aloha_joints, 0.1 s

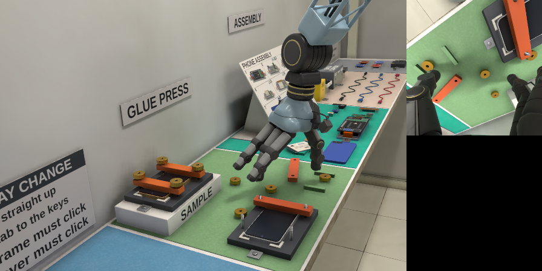R joints 9 23 5 119 6 33 -87, 640 -26 907, 11 8 -99, 22 97 11, 145, tips 0 -85 176, 30 124 157, 0 83 178, -30 124 157. Torso joints 433. Base. Camera 33 704 1334, 74 -58 -34, -64 -77 -7
[0.159, 0.398, 0.084, 2.077, 0.110, 0.570, -1.518, 0.95, 0.000, -0.085, 0.176, 0.030, 0.124, 0.157, 0.000, 0.083, 0.178, -0.030, 0.124, 0.157, 0.433, 0.000, 0.000, 0.000]

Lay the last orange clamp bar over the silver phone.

[0.327, 0.432, 0.201, 2.039, 0.096, 0.550, -1.883, 0.96, 0.000, -0.085, 0.176, 0.030, 0.123, 0.158, 0.000, 0.084, 0.178, -0.030, 0.124, 0.157, 0.433, 0.000, 0.000, 0.000]
